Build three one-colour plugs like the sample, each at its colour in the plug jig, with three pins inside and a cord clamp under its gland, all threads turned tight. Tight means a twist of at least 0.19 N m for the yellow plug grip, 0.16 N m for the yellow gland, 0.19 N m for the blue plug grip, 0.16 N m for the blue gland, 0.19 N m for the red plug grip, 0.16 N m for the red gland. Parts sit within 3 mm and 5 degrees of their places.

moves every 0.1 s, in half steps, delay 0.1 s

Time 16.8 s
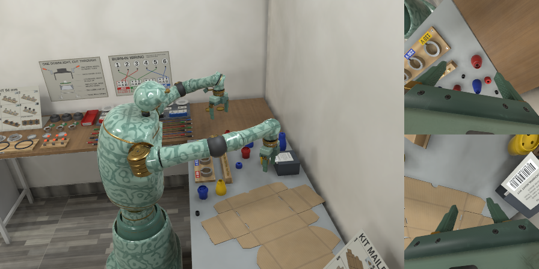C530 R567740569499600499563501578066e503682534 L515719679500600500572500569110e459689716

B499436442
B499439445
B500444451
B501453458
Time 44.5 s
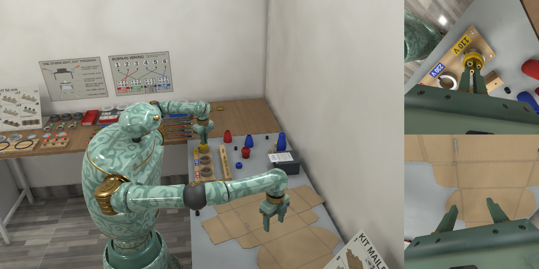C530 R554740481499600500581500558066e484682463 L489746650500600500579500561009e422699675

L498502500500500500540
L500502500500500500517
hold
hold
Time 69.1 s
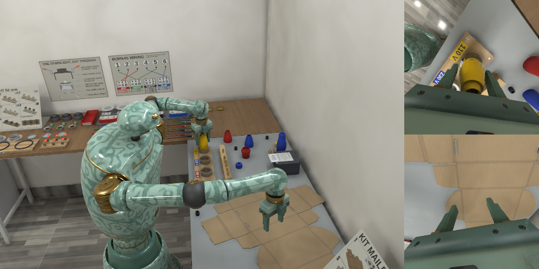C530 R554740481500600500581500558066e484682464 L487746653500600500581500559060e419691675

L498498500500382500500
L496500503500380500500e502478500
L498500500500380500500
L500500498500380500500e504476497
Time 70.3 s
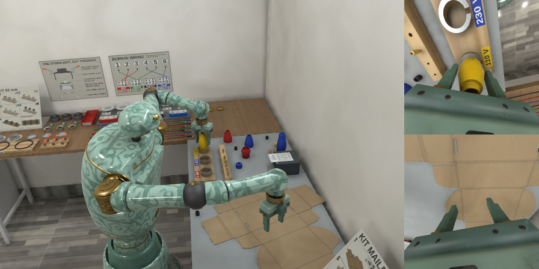C530 R554741481499600500581501558066e484682464 L488747653500600500410500544060e420679674

L498498500500500500460
L498498500500500500490
L498498500500500500490
L498498500500508500490
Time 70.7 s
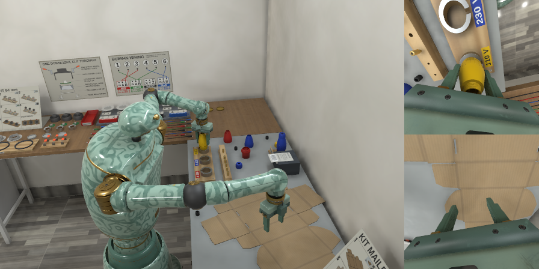C530 R554740481499600500581501558066e484682464 L488747653500600500410500544051e420679674

L498500500500546500500
L498500500500588498500e496518501
L498500500500608500500e496526503
L498500500500614500500
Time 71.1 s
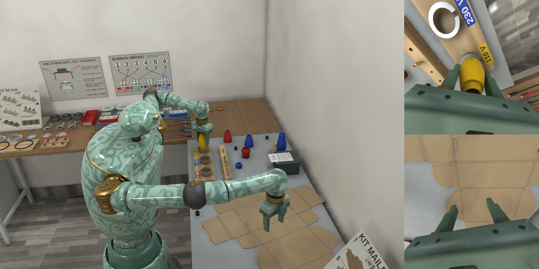C530 R554740481499600500581500558066e484682464 L488747653500600500428500570051e419680674

L498500500500614500500e500522502
L498500500500612500500
L498500500500614500500e500526502
L498500500500614502500
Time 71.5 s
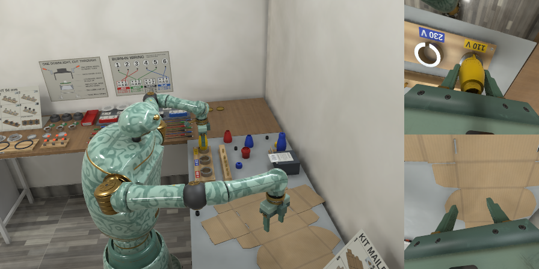C530 R554740481499600500581501558066e484682463 L488747653501600500503500600051e419685674

L498500500500614502500e502526502
L498500500500612502500
L498500500500612500500e500526500
L498500500500612500500
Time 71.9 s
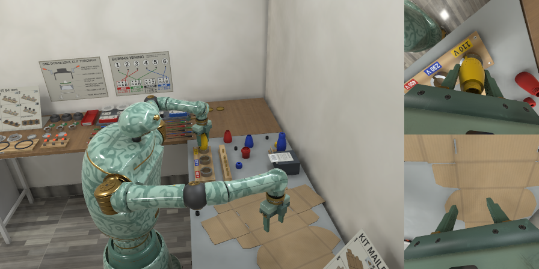C530 R554741481499600500581501558066e484682463 L488747653500600500575500566051e419690674

L496500501500612500500e500522500
L496500503500614502500e502524500
L496500503500614502500
L496500503500614502500e502522500
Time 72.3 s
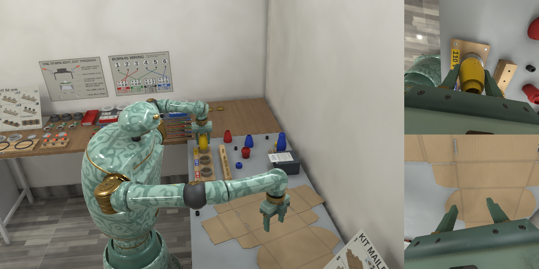C530 R554740481499600500581501558066e484682464 L488747653501600500599499490051e418695674

L496500503502614502500e502524500
L496500503502614500500e502524498
L496500503502612502500e504528499
L496500503502610502500
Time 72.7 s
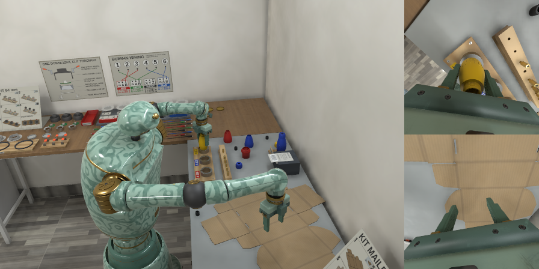C530 R554740481500600500581500558066e484682464 L488747653501600499560499420051e419701674

L497498505502598502500e506522497
L497498505502584500500
L499500504502572502500
L499500504502564502500e504512499
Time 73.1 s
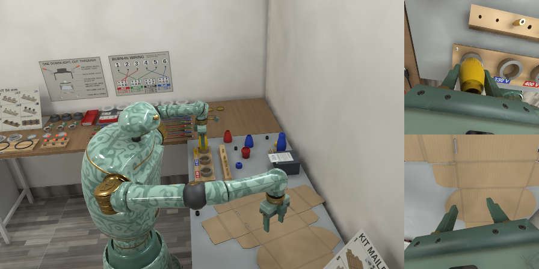C530 R554741481499600500581501558066e484682464 L488747653501600499494499400052e419706673

L497500505502554500490
L497500505502546500490
L499498504502530500490
L501498504500516500490
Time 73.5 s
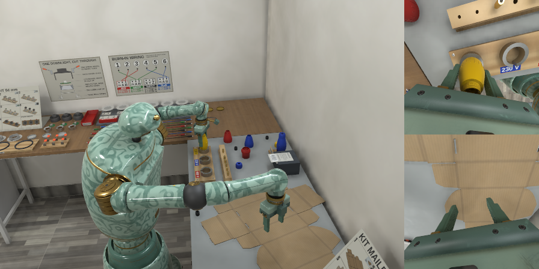C530 R554740481500600500581500558066e484682463 L487747653500600500459500409052e420708673

hold
hold
hold
hold
L499498504502506500510
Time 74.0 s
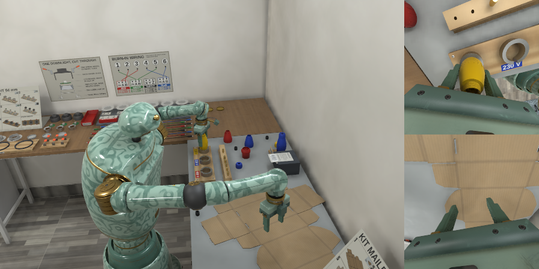C530 R554740481499600500581500558066e484682463 L487747653500600499455499411051e420708673

L499498504502506500509
hold
L500500498
L500488498
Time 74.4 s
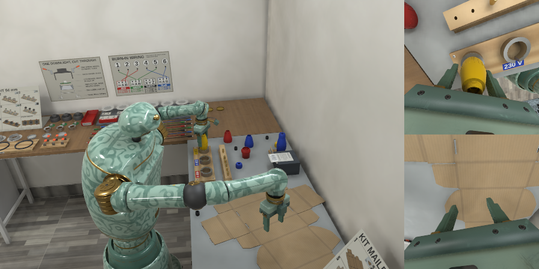C530 R554740481499600500581501558066e484682464 L487747653500600500453500412060e420708673

L500466498
L500440500e513478506
Re498498500 L498418500e513456508
L506410501500492500500e516432510
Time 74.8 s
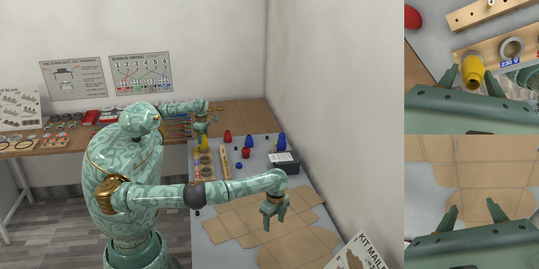C530 R554740481499600500581501558066e484682464 L488741653500600500453500412060e421705674

L520412501498480500500e528418508
L545440501498468500500e547434505
L569488504500458500500e565468502
L586530509500452500500
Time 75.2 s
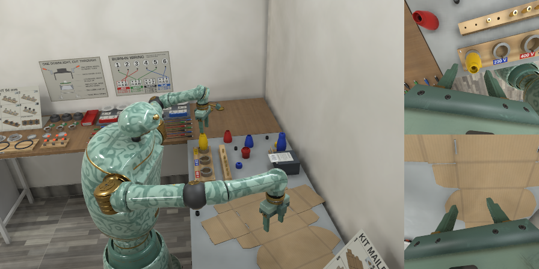C530 R554740481499600500581501558066e484682464 L492724654500600500464500407060e427691675

L591558510500448500500
L590570508502446500500
L588576509502444498500
L588576509502444498500
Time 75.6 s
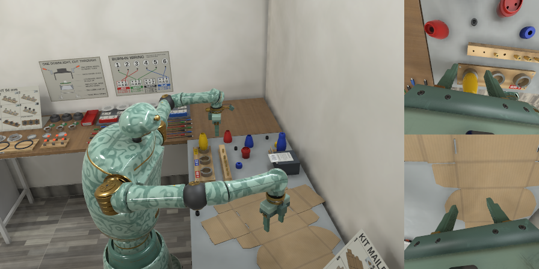C530 R554740481500600500581500558066e484682463 L510734655499600500500500400060e443691675

L586576509502444498500
L578570508502454498500
L564556508502468498500e556506481
L541538506502482498500
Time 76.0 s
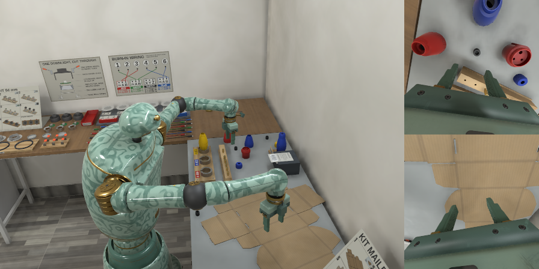C530 R555740481500600500581501558066e484682463 L528749657499600499537500407060e458693671

L519516503
hold
L500498502502500498500
hold
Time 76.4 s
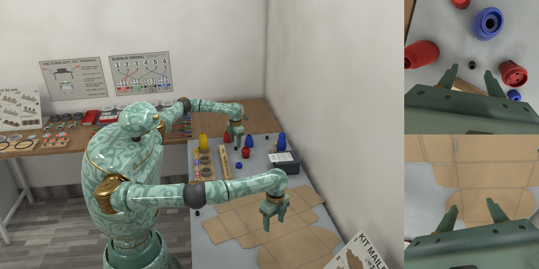C530 R554741481499600500581501558066e484682464 L534754658499600500544500410060e463694669

L500506500500500498473
L502522500
L500530500
L500528500
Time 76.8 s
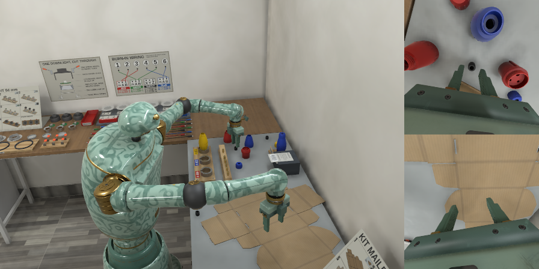C530 R554740481499600500581501558066e484682464 L534756658500600500544500410033e463694669

L500516500
L498506498
L498500498
hold
